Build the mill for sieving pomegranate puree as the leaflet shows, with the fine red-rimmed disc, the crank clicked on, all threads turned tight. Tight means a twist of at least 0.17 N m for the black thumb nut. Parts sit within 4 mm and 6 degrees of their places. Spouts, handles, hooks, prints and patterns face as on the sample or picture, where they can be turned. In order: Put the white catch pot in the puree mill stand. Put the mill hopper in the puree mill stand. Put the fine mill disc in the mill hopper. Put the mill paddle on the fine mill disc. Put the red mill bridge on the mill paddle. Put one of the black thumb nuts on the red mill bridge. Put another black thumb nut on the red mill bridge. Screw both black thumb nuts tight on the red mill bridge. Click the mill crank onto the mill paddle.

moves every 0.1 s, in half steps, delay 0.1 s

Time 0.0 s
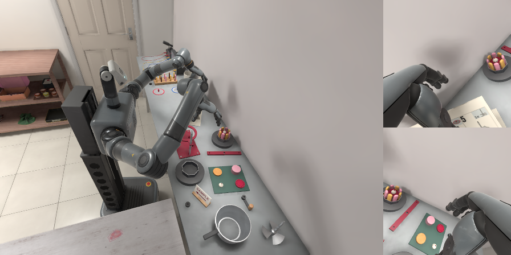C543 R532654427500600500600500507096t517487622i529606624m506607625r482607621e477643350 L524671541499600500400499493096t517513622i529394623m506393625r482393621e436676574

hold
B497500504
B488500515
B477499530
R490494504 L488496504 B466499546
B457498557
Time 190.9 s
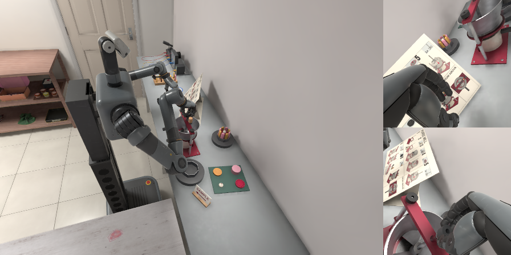C543 R510687476504600502574496568014t518531623i525563624m506561625r487556621e498692385 L478708559500600500410500543032t517478623i526429624m506429624r485428621e375682554

R500510500
R500510500
R500510500t501524491
R500508500
R498506499
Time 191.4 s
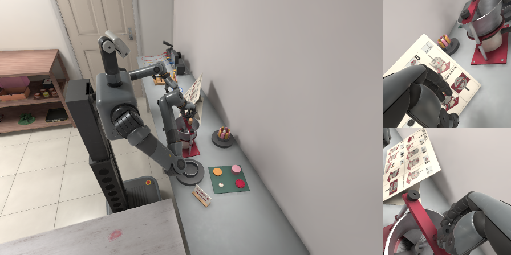C543 R510690476504600502574496568014t518531623i525563624m506561625r487556621e497692383 L478708559500600500410500543032t517478623i526429624m506429624r485428621e375682554

R498504499
R500504500t503526490
Rt503530487i498481492m500487493
Rt504533485i498479491m500486493
Rt504535484i498478491m500485493
hold
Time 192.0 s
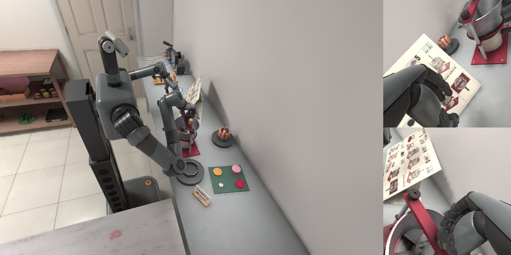C543 R510690476504600502574496568014t516532623i525562624m506561625r487556621e496693383 L478708559500600500410500543032t517478623i526429624m506429624r485428621e375682554

hold
R500506500
R501510498
R501516498
R500520500
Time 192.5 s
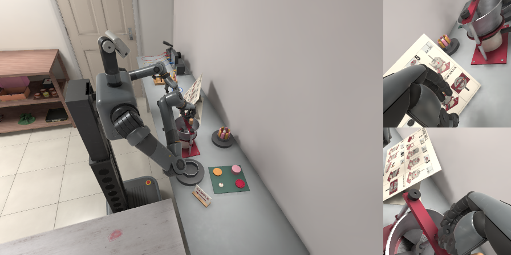C543 R510690476504600502574495568013t516532623i525562624m506561625r487556621e496693383 L478708559500600500410500543032t517478623i526429624m506429624r485428621e375682553

R501522498
R503524500t506536482i498479491m500487494
hold
hold
hold
R503524500
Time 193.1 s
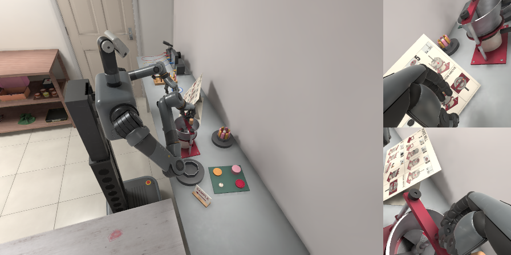C543 R509691476505600503574494567013t516533622i525563624m506562625r487556621e496693382 L478708559500600500410500543032t517478623i526429624m506429624r485428621e375682553

R503526500
R503530500
R503534500
R503536500
hold
hold
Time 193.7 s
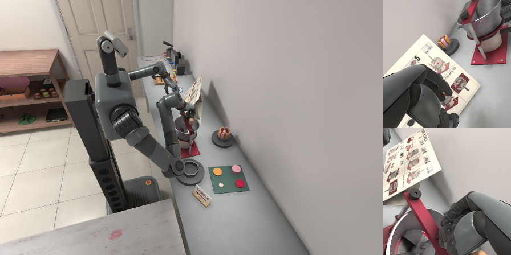C543 R509691476506600504574493567013t515534622i525563624m506563625r487556621e495693382 L478707559500600500410500543032t517478623i526429624m506429624r485428621e375682553

R504530501
R504522501
R504512501
R504500501
R503494500
R503492500
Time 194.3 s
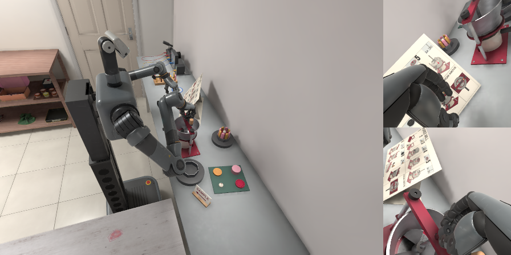C543 R509691476504600502574496568013t515533622i525563624m506563625r487556621e496693383 L478708559500600500410500543032t517478623i526429624m506429624r485428621e375682554

R503490500
hold
hold
hold
R502502501500504500500
R502506501500508500500
